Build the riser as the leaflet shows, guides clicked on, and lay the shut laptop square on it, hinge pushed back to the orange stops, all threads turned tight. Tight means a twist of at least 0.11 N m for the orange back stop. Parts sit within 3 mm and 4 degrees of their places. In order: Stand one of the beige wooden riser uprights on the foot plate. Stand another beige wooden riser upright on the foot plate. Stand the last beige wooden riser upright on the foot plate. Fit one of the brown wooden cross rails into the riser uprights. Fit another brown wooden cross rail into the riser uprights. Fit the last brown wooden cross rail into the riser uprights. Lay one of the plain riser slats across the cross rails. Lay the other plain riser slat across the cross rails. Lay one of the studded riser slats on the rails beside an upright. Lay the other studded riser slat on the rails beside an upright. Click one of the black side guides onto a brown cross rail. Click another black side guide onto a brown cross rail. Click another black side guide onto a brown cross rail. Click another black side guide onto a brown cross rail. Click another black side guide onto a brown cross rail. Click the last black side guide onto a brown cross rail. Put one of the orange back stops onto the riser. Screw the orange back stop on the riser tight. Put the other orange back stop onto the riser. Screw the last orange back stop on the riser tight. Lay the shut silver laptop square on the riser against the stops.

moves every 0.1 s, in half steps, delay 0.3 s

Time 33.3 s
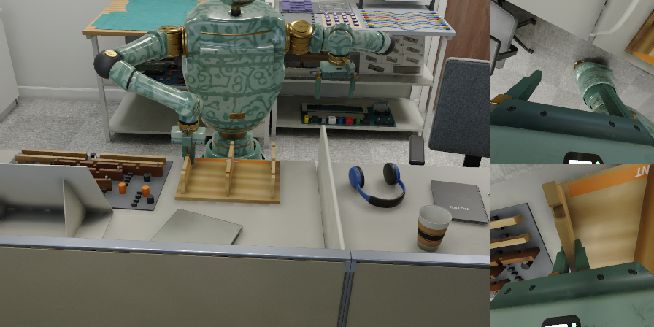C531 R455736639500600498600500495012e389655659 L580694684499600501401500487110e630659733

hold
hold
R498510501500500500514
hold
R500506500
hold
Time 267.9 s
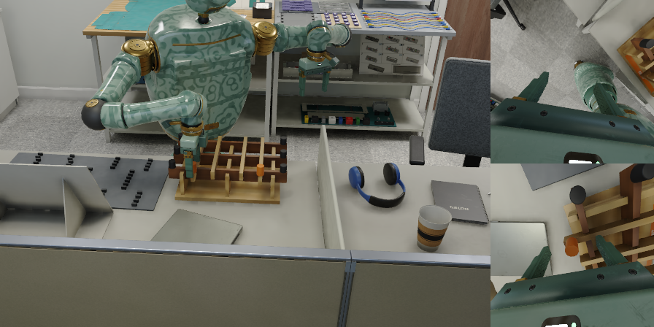C531 R462718602500600500514500599085e391675608 L562694694499600501411500455085e593660756

R508438494498490501500 L498480457493498499500
R514430487498480501500 L498474444493498499500e509500439
R521422479496466502500 L499468435491496500500e506484438
R528418474496456502500 L498466428491496500500e506476440
R531416472496454502500 L500466428489498501500e501476440
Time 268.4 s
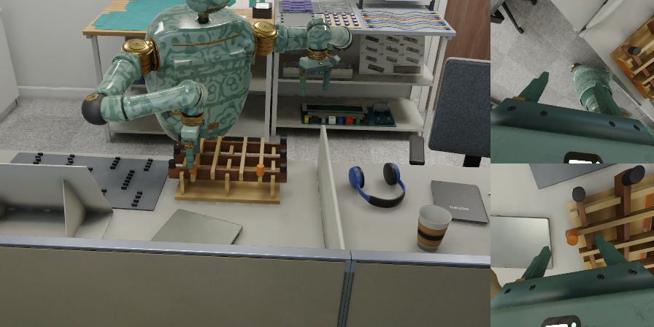C531 R464706601500600499507501600085e393667606 L562690685499600497411498454085e595661746

R531420472496454500500 L500466428488498499500
R527430477496460500500 L498468433491496500500
R520444482496468500500 L499470441491496500500e495484452
R516460486497478499500 L500478456493498499500e497486469
R509472491498486501500 L499484470493500499500
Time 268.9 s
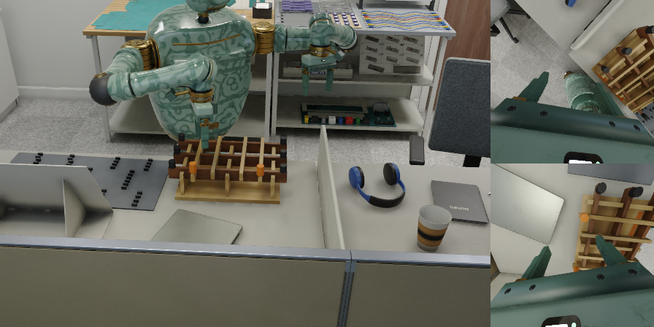C531 R472685594500600495467504594085e402650605 L562681666500599489413495451085e595655729

R505484496498492501500 L500492485
hold
hold
B500500499
B501502492
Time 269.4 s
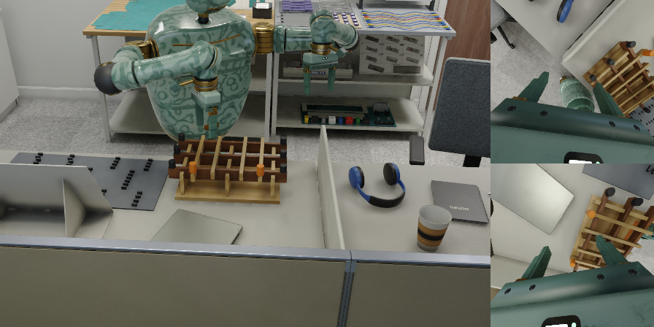C531 R474678592500600494455505589085e405644605 L562678659501599485413493451085e595654724

L498498501 B502506480
B503511465
B505515452
B507518441
L500500500 B508520433
B508521427
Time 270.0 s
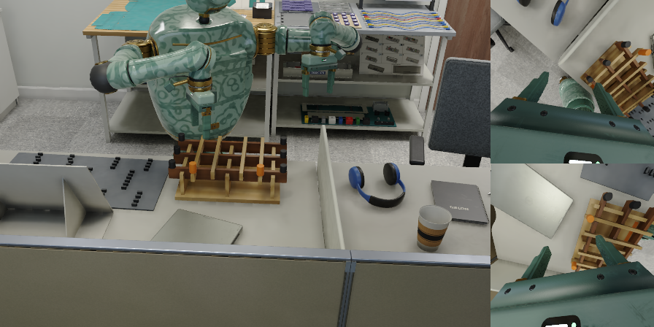C531 R467678591499600494462505592085e397645611 L559678651500599485410493457085e598654711

B508522425
B508522427
B508520432
B507518440
B505515450
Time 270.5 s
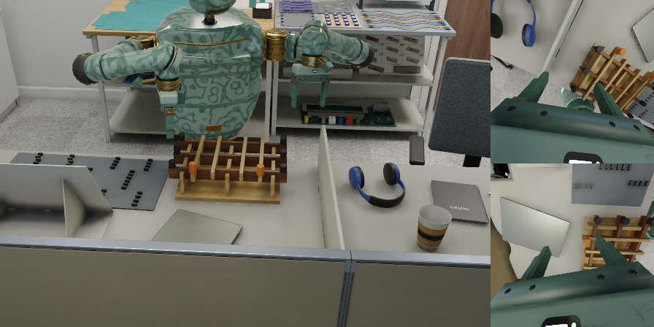C531 R442678592498600494487505599085e380645630 L547678627496599486402493482085e599654674

B504511462
B502507477
hold
hold
hold
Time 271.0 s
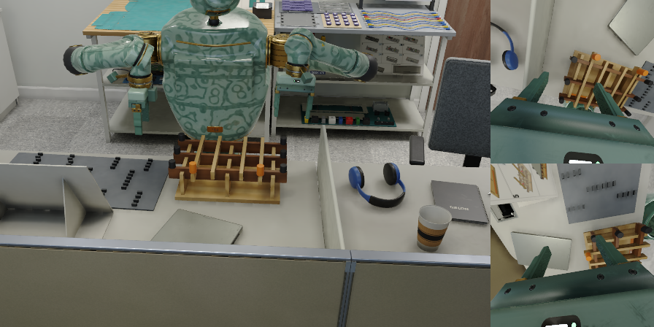C531 R425678597497600495506506600085e372645644 L535678612493599487400493500085e595653652

hold
hold
R500506500 L500506500e503496503
R500518500e497514497 L500518500e507494506
R499536498502500499500e495526494 L499532498e509504505
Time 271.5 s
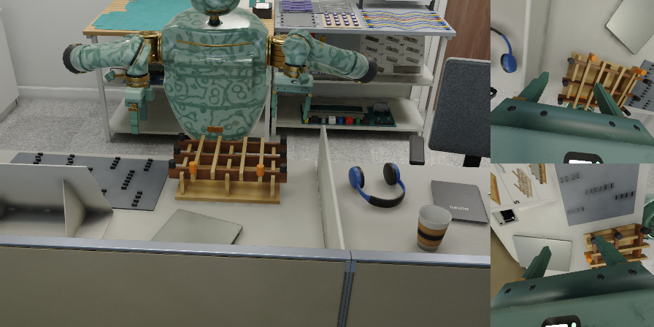C531 R425679598497600495506505600085e372645644 L534678611493599487400493501085e595654651

R499548498e491534491 L499546498e510516502
R500550500e491542489 L500550500502500499500e508526498
R501540502e492540488 L500542500e506528495
R500534500e492536488 L498534501e506528495
R501540502e492540488 L499538503e506534495
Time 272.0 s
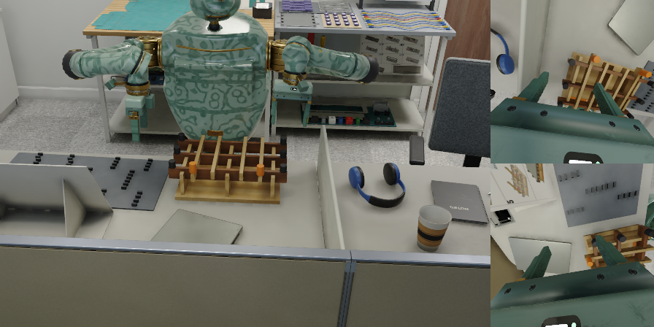C531 R425687597497600496506505600085e370652642 L534687611494599487400494501085e598656652

R500538500e492538488 L500538500e506534495
R501536502e492538488 L500538500e506534495
R499538503e492540488 L501538502e506534495
R499536503e492536488 L499534503e506532495
R499532503e492536488 L499532503e506534495
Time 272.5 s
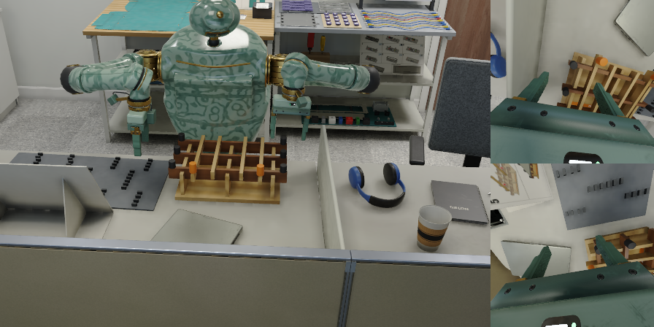C531 R425698597497600495506505600085e368663639 L534697611494599487400494501085e599665650

R500526504e494532487 L500528504498500501500e506530495
R502512504498500501500e496520491 L500514504e505520497
hold
R501496502
hold
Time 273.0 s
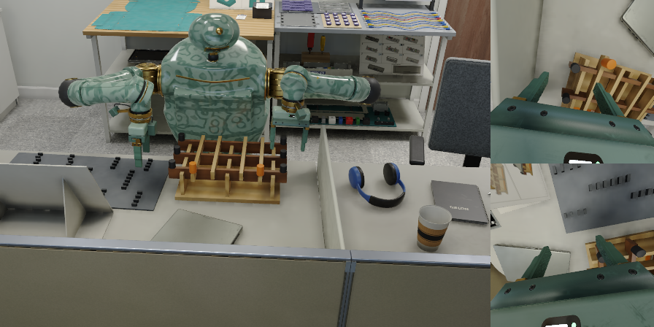C531 R425707597497600495506505600085e366671636 L534706611493599487400493501085e600673649

L501502502
R500502500
R500502500500498500500 L494500492498500501500
R502502495500492500500 L483502473496500502500
R505508487498484501500 L471504447493498503500
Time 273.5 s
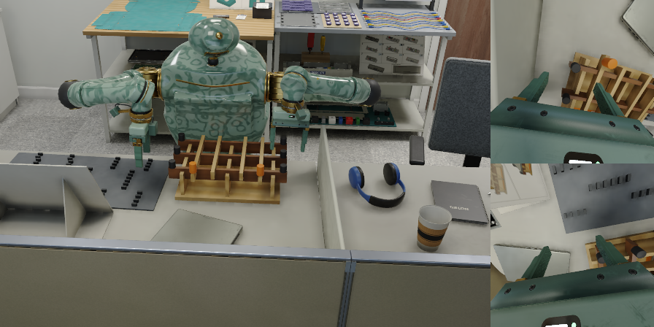C531 R425707598497600495506506600085e366671636 L534706611493599487400493501085e600673649

R509512481498476501500 L459506424489496505500
R512516473498468501500 L450508411487496506500
R513518466496460500500 L448508405487496506500
R517522459494452501500 L448508405485496507500
R518524454494444501500 L448506405485496505500
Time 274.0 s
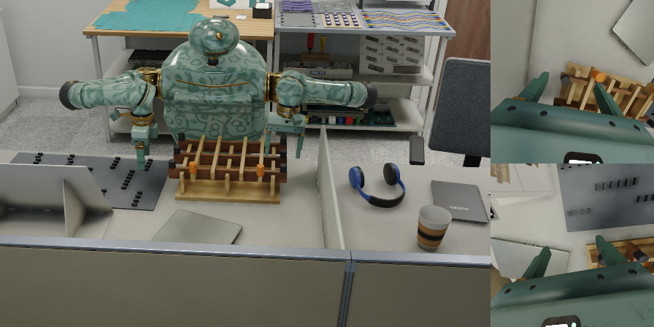C531 R426709594497600493492506599085e368672634 L527707599491598481400491499085e593674639

R523528450493438499500 L448506405485496505500
R524530447492436497500 L448506405483496506500
R524530447492434497500 L449508404483496506500
R523528445492434497500 L449506404485496505500
R525530444494434496500 L448506407485496505500
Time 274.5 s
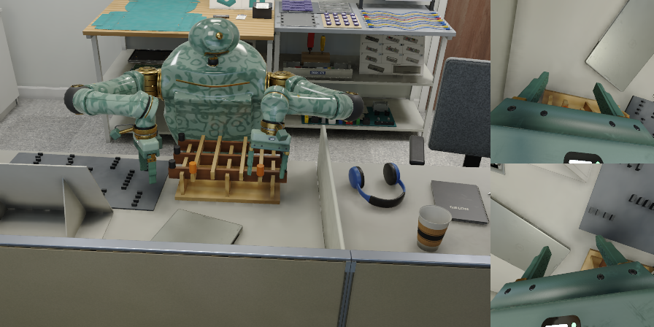C531 R431715582501599488446511583085e373675630 L513709573488595470401486497085e578677625

R526530446493434494500 L448508407485496505500
R527528448493436494500 L448508405483496506500
R524528452495438494500 L448506405483496506500
R521526455495444494500 L450510406484496503500
R519522460496450495500 L452520410484498503500
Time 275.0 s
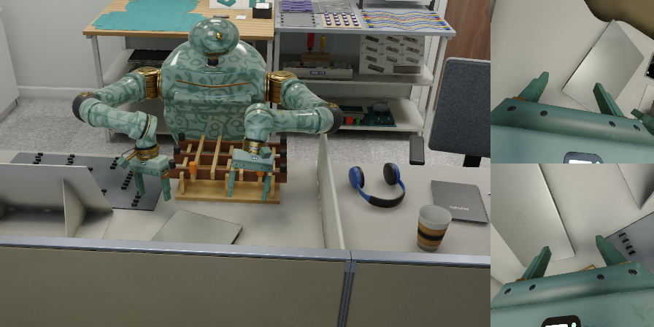C531 R438724567513598487408516536085e381679625 L500712548485590458402482496085e559682615

R516516468496458495500 L455540422486498502500
R515512475498466496500 L468562440487498501500
R510510480498474496500 L478570462
R507506486497482499500 L492560482
R504502494497490499500 L497538495496500502500
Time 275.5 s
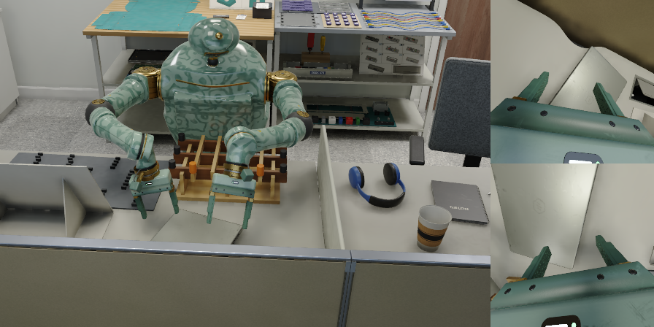C531 R443730557522597492403521491085e392682621 L487719525484584448402479496085e536687611

R502500499 L500516500
L501502502
hold
hold
R490498502500502500500 L487500501
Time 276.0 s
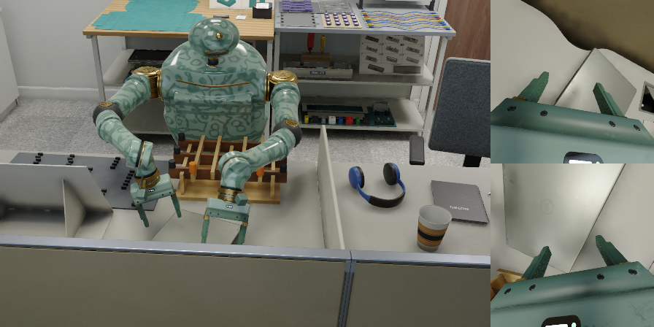C531 R445732554524597494405522479085e395683620 L485730521483582445403478496085e534692611

R481498502 L476502500
R477498502500502500500 L471500500
R481498502500502500500 L478500499
R489498501500502500500 L487500501
R496498502 L496498502
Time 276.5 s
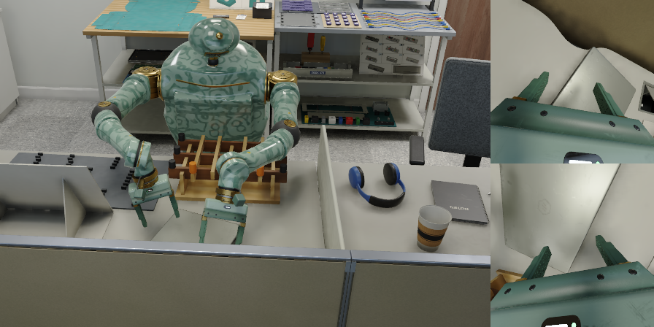C531 R441732554524597494404522480085e393683621 L481730520483582445403478496085e530692611

hold
hold
L499498503500502500500
hold
hold
R501498502
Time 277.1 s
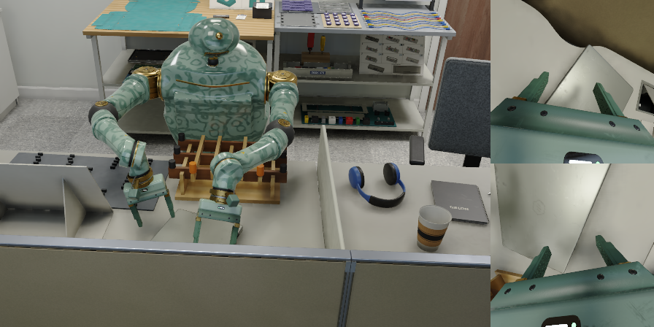C531 R440731554524597494404522481085e392683621 L479730520483582445403478496085e528691611

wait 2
L500498500e502490499
Le504476498
L500496500e504468498
Le500466500
L499496503e499466503
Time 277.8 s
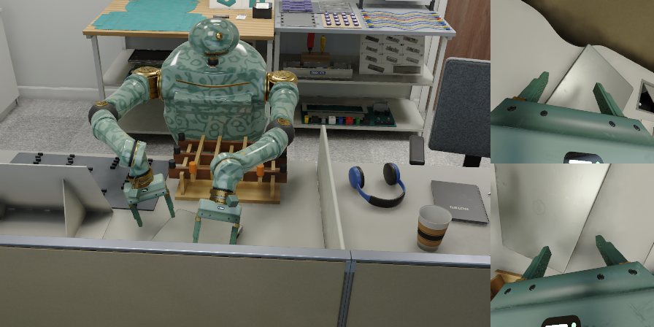C531 R440732554524597494404522481085e391683621 L479731520483582445403478497085e529689611

Le496466502
Le495468503
L499498503e493470503
Le489470505
Le485472505
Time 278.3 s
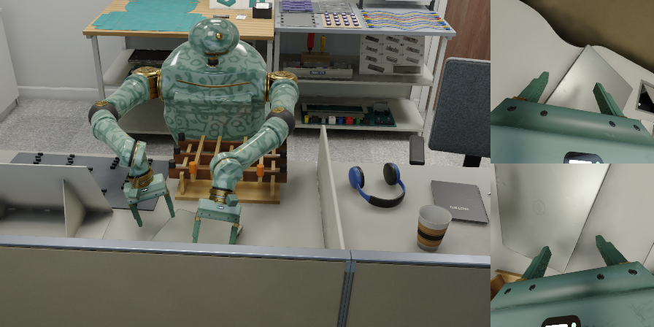C531 R440732554524597494404522481085e391683621 L480731520483582445403478496085e528680611

L498496501e481476507
Le481480507
Le484480508
hold
hold
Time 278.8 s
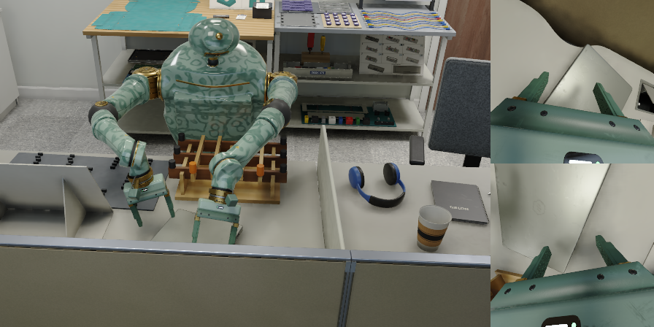C531 R440731554524597494404522481085e391683621 L479730520483582445403478496085e524674613

hold
R511516499 L495516513
R519534498 L489532523e511498499
R522546499500498500500 L488542521e514512498
R514546498 L491544515498500501500e511520495
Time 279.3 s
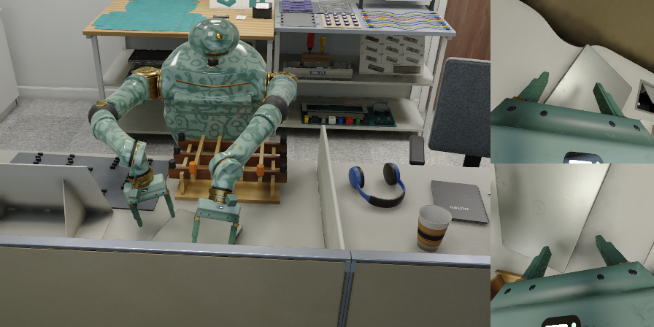C531 R441733554524597494404522481085e392684621 L479732521484582445403478496085e523672613

R508538498 L495540509e505522496
R504530500 L497530503e501520497
R501520502 L499522503e501518497
R499516503 L498514501e501516497
L501508502
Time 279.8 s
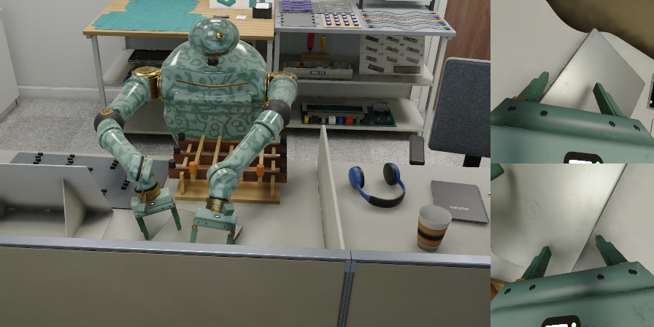C531 R444744553524597494404522480085e395690620 L477743524483582445403478496085e525676612

hold
L500500500
hold
hold
L500504500
L500508500
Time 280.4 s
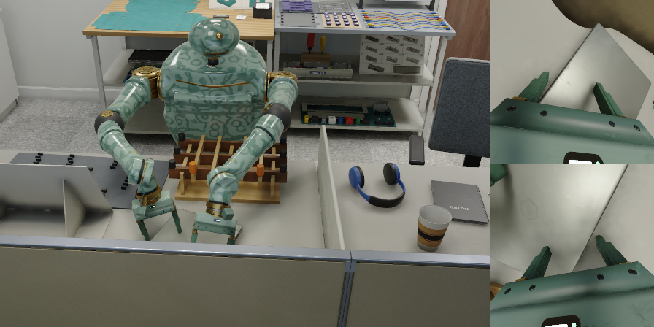C531 R444745553523597493404521480085e395690620 L477745525483582445403478496085e525678612

L500510500
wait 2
R504502500 L494502492e496520500
R508496498 L490498487e490530498
R512496497 L488498488
R514496496 L488498499
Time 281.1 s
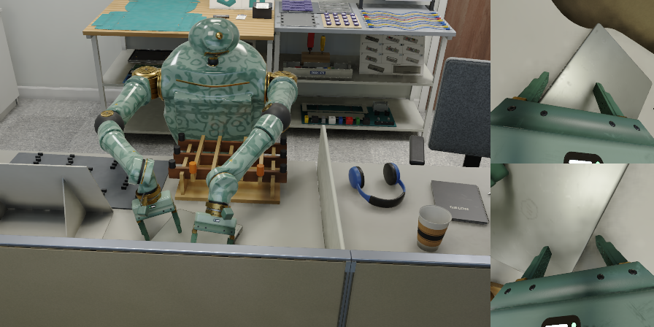C531 R444745553523597493404521480085e396690620 L477745525484582445402479496085e524679612

R514496496 L488496503
R514496498 L485498507
R522492499497492497500 L475498512502500508500
R528488503495486494500 L464500517506498513500
R528486503494486492500 L462502518506498513500
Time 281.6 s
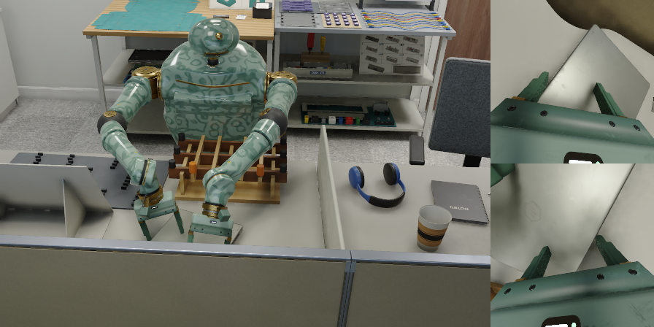C531 R446745553523597495404521482086e399690620 L475745523484582445402479496086e522682612

L463502519
hold
L465502519505500511506
R529486500494490492506 L465502519505498511500
hold
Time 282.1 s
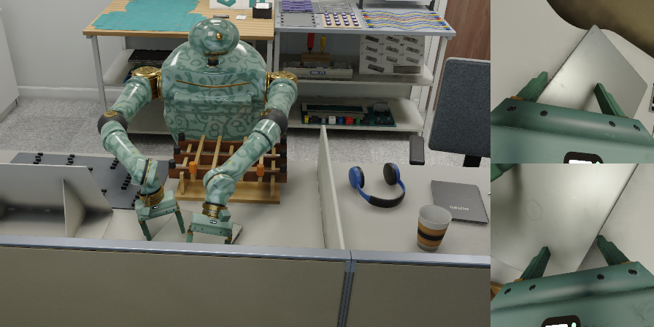C531 R446745553522597495404521480089e398690620 L474744523483582445403477496089e523682612

hold
R532482498494488492500 L459500521504498514500
R535478499493486490500 L455496523
R535472499 L455488523
R535468499 L455482523
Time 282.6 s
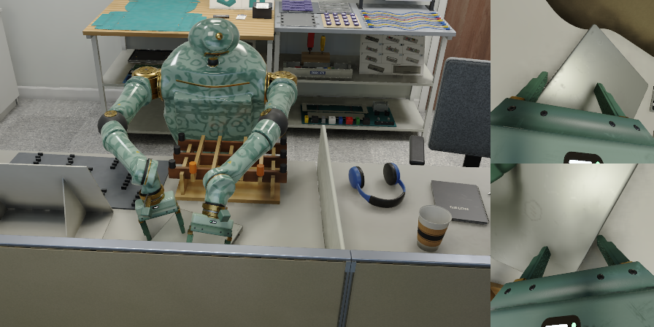C531 R446745553522597495404521480088e399690619 L474745523483582445403477496089e523682612

R502498504500500500510 L502496504500500500500
hold
L499502503500498500510
R500498500496494495490 L496498502
L500498500500500500490
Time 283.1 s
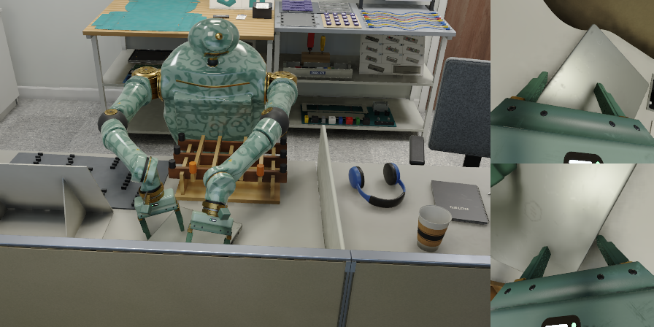C531 R446744554519598496403518484099e400688619 L475744523482582446403477497085e524682612

hold
hold
R496502502497500495495 L501500502499500498500
R493504503496500491500 L503500501497502497500
hold
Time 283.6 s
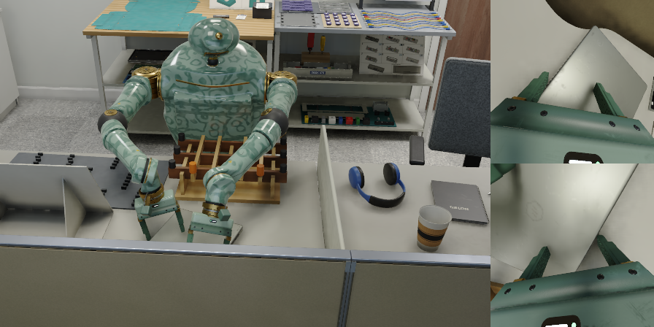C531 R446744553521598495404520481090e398689620 L474744523482582446403477497086e523682612

R501498502 L498498501
R506498499 L495498503
R508498498 L492498506
R510498498 L490498507
R514498496 L484498509502500504500
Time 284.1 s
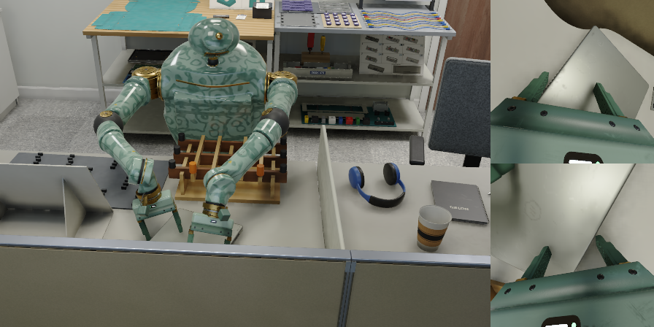C531 R445745554525597494405523480085e395690620 L474744523483581445403478498086e523682612

R520494500496492495500 L474500514504500509500
R525490502493486494500 L463502519506498513500
R525488502 L461502520
R526488499494490492500 L461504520
R526488499
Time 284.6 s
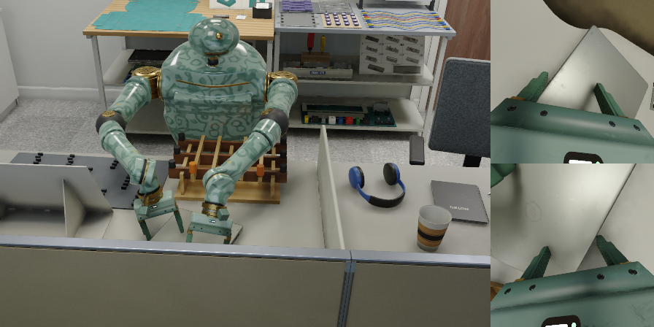C531 R446745554524597494404522481087e396690620 L474744523482581445403477498089e524682612

R526488499494490492507 L464504521505498511500
L464504521505498511506
hold
L463502519
R526486499 L463500519
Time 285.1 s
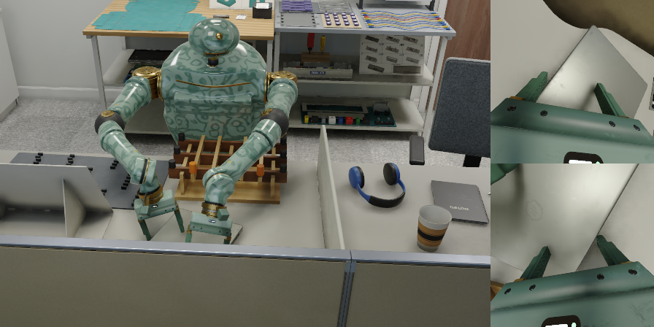C531 R446745554523597494404522480089e396690620 L474744523482581445403477498089e524682612

R526482499 L465496519
R526474499 L465490519
R526468499 L465482519
R529464500494488492500 L466472518
R529466500 L466470518
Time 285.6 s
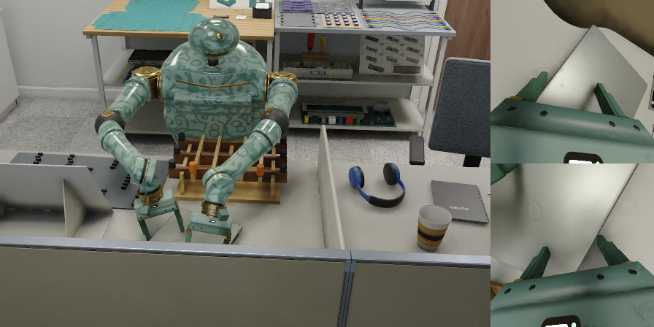C531 R445744554523597494404522481089e396689620 L473744523482582445403477498090e524682612

R529472500
L466490518
hold
hold
R529472500 L467478520
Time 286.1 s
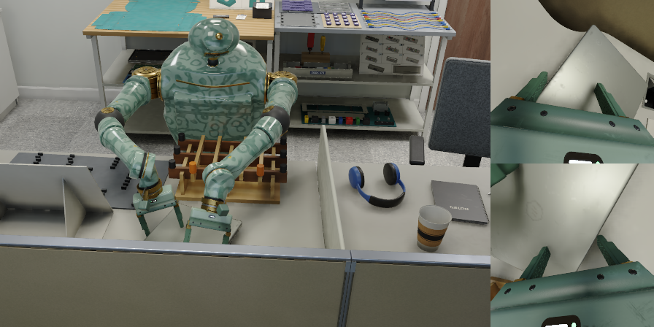C531 R445740554523597495404521481089e396687620 L473740523482582445403476497090e524680612

R527458501 L466464518
R527444501 L466450518
R526438499 L466446518e490470507
R528436498 L468442517e490468507
R527434501 L468442517e490472507
R527434501 L468440517e490474507
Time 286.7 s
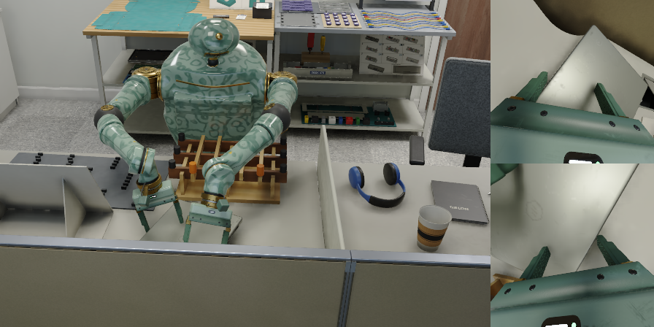C531 R445734554523597495404522481089e396683620 L473734523482582445403476497089e525676612

R527434501 L469442519e490476507
R527436501 L468442517e486476509
R528436503 L469442519
R527436505494490492500 L469442519503502507500
R528436509 L469442523
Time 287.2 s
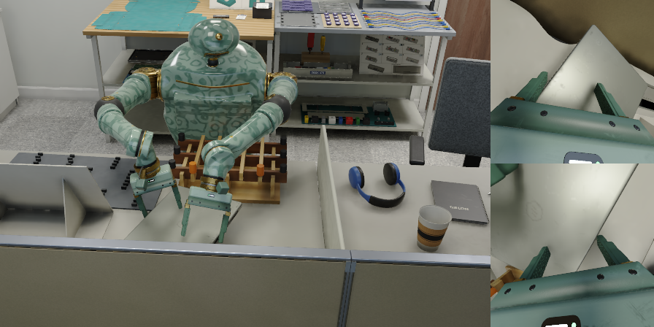C531 R445720554523597495404522481089e398675620 L473721523482582445403476497089e525669613

R531438514493492494500 L470442527502502508500
R532442521493494494500 L473442532502504508500
R536446530492496493500 L475450540502508510500
R536452536492500493500 L475456547504510509500
R540460543492502493500 L476464553503510507500
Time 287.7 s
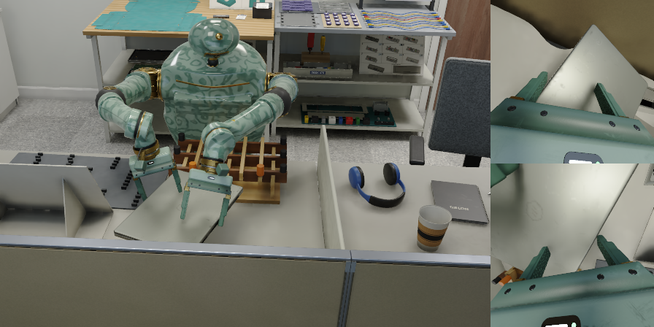C531 R446707556522597494404521482089e398668622 L473707525481582446403477499089e526663615

R541470545492502493500 L479472556503512507500
R537480538492500493500 L477482550503510507500e527472512
R534484526492496493500 L476488540503508507500
R526486512 L474492530
L473490523
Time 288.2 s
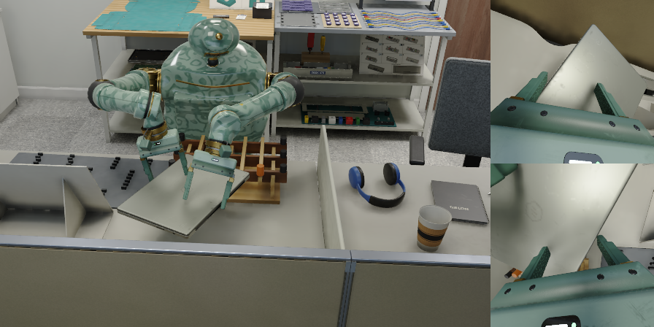C531 R451700566522597491403521492089e391665624 L475700533475581448403476509089e537656617

R519486498493490494500
R519488498
R520488500 L472492521
R523488507490494493500 L473492528503502507500
R527486516490496493500 L475490536503504507500
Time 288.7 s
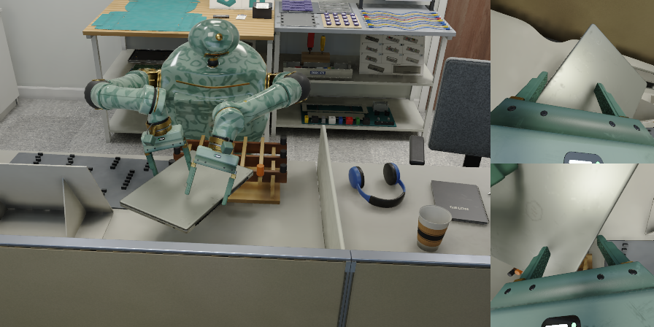C531 R452700569522597491402521494089e391665625 L475700535474582448404476512089e539655618

R534486531490500493500 L479490549503508507500
R539486542490504493500 L481490559503512507500
R541486547490504493500 L483488563505514506500
R541488547490504493500 L483490563505514506500
R542488544490504493500 L483492563505514506500
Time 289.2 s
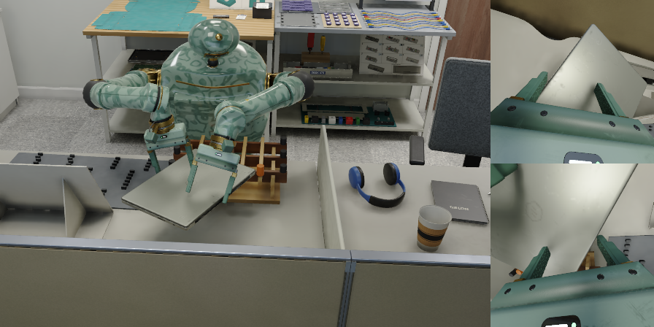C531 R454700574521597489402521500089e388665625 L476700540471581449404476517089e545653619

R542488544490506493500 L484490565505514506500
R542486543490506493500 L484490565504514505500
R541486541489506494500 L486492566504512505500e528484518
R541488541489504494500 L486492566505512506500
R541488541489504494500 L487492568505514506500
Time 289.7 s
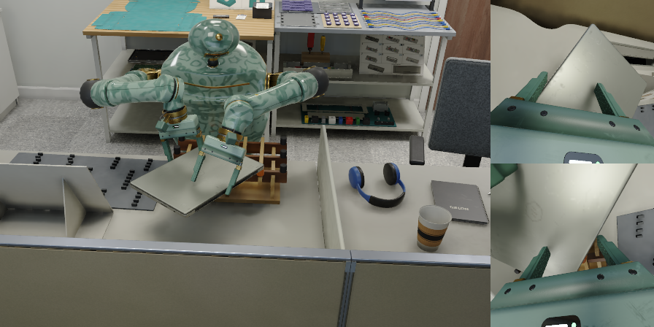C531 R462700589520597486403521513089e387665626 L478700551465581454407476529089e555652622

R540488539489506494500 L487492568504514505500
R541488536489506494500e521502493 L486492566506514504500
R541488536489506494500e524504491 L489492567506512504500
R540488534489506494500 L489494567507512506500
R538488529489504494500 L489494562505512506500
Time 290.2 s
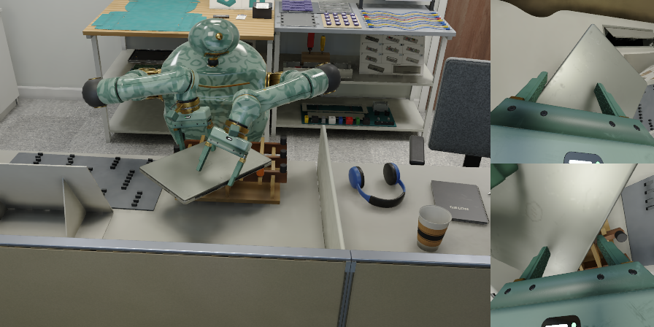C531 R469700602517597484406521526089e390664625 L480700563459581458412477541089e564651626

R534486522488502492500 L489494558506510504500
R528488513489500494500 L488494550506506504500
R522490505489498494500 L485492544506504504500
R517490494
R514488487 L486492526506500504500
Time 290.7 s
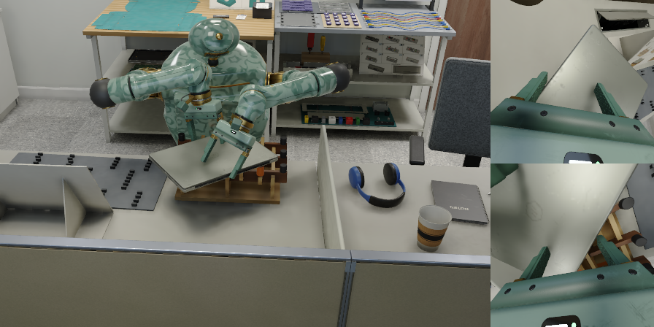C531 R475699614516597482409522537089e396664623 L482700573455582464417477551090e570651629

L484494523
L484494523
hold
R511488482 L483492521 B499500500
R508490479 L482492517 B498501500
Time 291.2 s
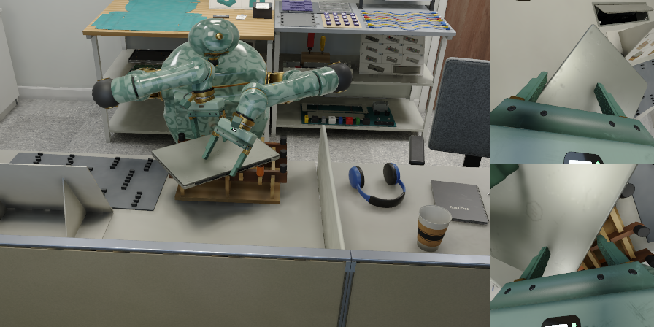C531 R476700616516597482410522538089e397664623 L482700575454582465419477553089e571652629

R506490475 L478492515 B496502500
R504488472 L476492511 B494503501
R503488468 L476492509 B493503501
R500488467 L475492507 B491504501
R498490461 L471494504 B490505501
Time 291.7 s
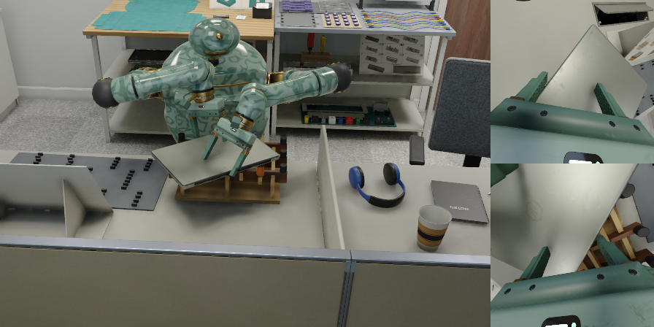C531 R476700616516597482410522538089e397664625 L482700575454582465418477553089e570652630

R498488461 L472494502 B489505501
R496488458 L469494499 B487505501
R493488457487494495500 L466494498 B486506501
R493488457 L465492496e471496489 B486507501
R494488454 L466492494e471498489 B486507501
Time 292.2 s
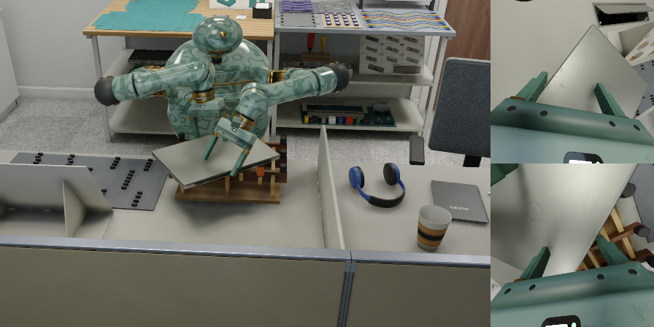C531 R476700616516597482410522538089e397664631 L482700575454582465418477553089e569653633

R493490452 L466492494e468498488 B485507501
R492488453 L464492494504500505500e471500489 B485507501
R493488455 L464490494 B485507501
R493488455 L464492494 B485506502
R491490456489494496500 L464494494507498506500 B485506502
